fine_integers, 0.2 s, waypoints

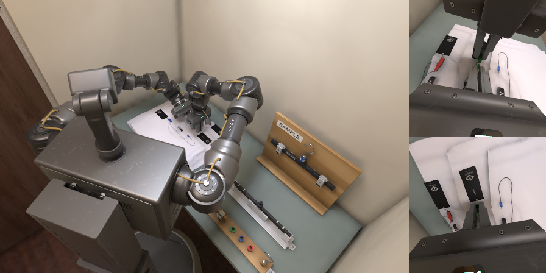R 534 -77 50, 0 -1 -100, -86 51 0, 8. L 557 -38 39, -41 -72 -56, -87 50 0, 5. Base. Camera -264 -347 1005, 61 18 -77, 32 -95 3
53450,-7724,5003,15480,-27242,93,779,55749,-3811,3872,11196,-19338,5933,479,0,0,0

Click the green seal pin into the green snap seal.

53568,-7406,5046,15559,-27324,1,0,55152,-4799,3945,11105,-19294,5955,0,7,0,0
